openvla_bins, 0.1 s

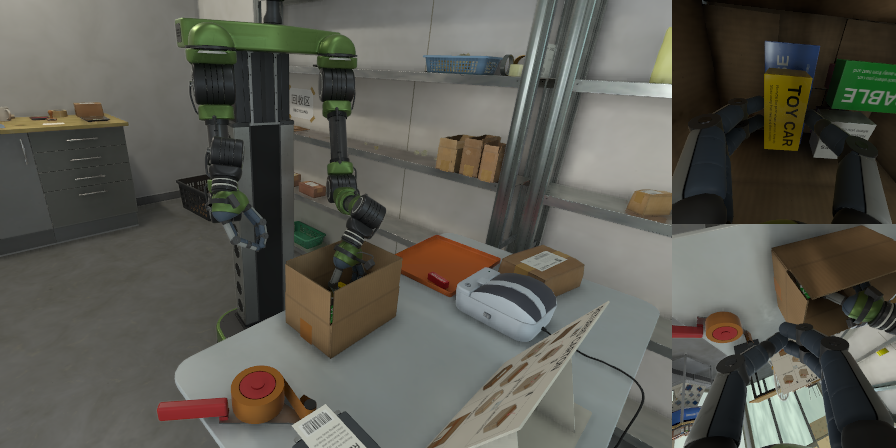R -193 50 918, 54 83 16, 68 -54 50, 0, tips 0 -4 145, 12 4 146, -12 6 146. L 29 190 1068, -4 92 39, -72 24 -65, 41, tips 0 29 146, 12 -28 147, -12 -28 147. Base. Camera 666, 4 -92 -39

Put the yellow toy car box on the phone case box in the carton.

128 128 128 128 128 128 0 128 128 128 128 128 128 128 128 128 128 128 128 128 128 128 96 128 129 128 128 128 128 128 128 128 128 128 128
